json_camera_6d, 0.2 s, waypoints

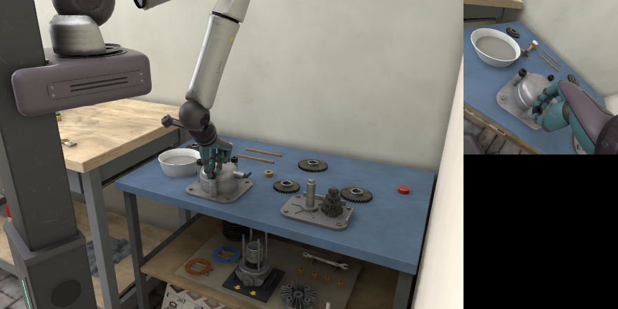R -57 51 1147, 0 92 39, 42 -36 83, 13, tips 16 32 124, 24 60 125, 6 60 124, -10 41 58, -21 40 52. Base. Camera 572, -1 -92 -38
{"arm": {"position": [-0.057, 0.051, 1.147], "rotation": [-0.907, -0.164, 0.389, 0.422, -0.357, 0.834], "gripper": 0.013, "thumb": [0.016, 0.032, 0.124], "index": [0.024, 0.060, 0.125], "middle": [0.006, 0.060, 0.124], "ring": [-0.010, 0.041, 0.058], "little": [-0.021, 0.040, 0.052]}, "base": [0.000, 0.000, 0.000]}

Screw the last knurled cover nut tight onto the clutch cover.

{"arm": {"position": [-0.055, 0.050, 1.147], "rotation": [-0.166, -0.380, 0.910, 0.986, -0.082, 0.146], "gripper": 0.000, "thumb": [0.019, 0.061, 0.112], "index": [0.022, 0.047, 0.120], "middle": [0.006, 0.051, 0.120], "ring": [-0.011, 0.042, 0.057], "little": [-0.021, 0.040, 0.052]}, "base": [0.000, 0.000, 0.000]}
